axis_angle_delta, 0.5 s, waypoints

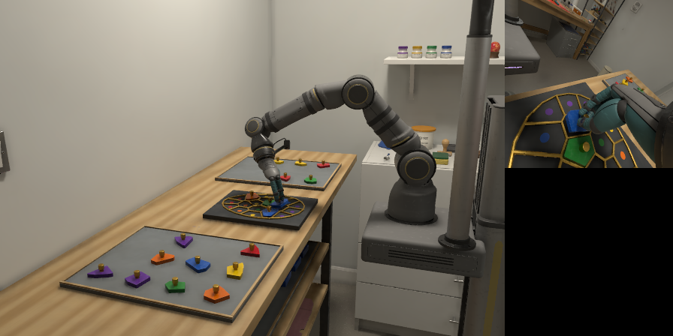R 420 146 53, -20 -6 -98, -40 92 3, 4, tips 13 30 105, 20 45 105, 4 48 105. Base. Camera 29 1360 512, 35 -90 -28, -93 -36 -2

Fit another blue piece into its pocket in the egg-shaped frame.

position: 0.3 0.1 -0.7; rotation: 0.35 -0.89 0.29 3.6; gripper: 0.0; thumb: -0.3 0.8 -0.3; index: 0.0 -0.1 0.0; middle: 0.0 -0.7 -0.4
